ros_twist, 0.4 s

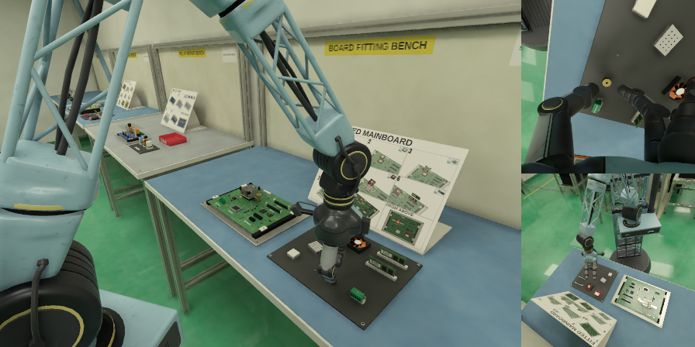R 427 -362 54, 5 -1 -100, 98 -21 5, 30, tips 0 -28 176, 30 124 157, 0 26 178, -30 125 157. Base. Camera -105 -378 527, 86 30 -41, 31 -95 -5

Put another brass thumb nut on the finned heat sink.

twist: {linear: {x: 0.000, y: 0.001, z: -0.046}, angular: {x: 0.00, y: 0.00, z: 0.00}}
gripper: {position: 0.030}
thumb: {thumb_x: 0.000, thumb_y: 0.000, thumb_z: 0.000}
index: {index_x: 0.000, index_y: 0.000, index_z: 0.000}
middle: {middle_x: 0.000, middle_y: 0.000, middle_z: 0.000}
ring: {ring_x: 0.000, ring_y: 0.000, ring_z: 0.000}
cmd_vel: {linear: {x: 0.000, y: 0.000}, angular: {z: 0.000}}
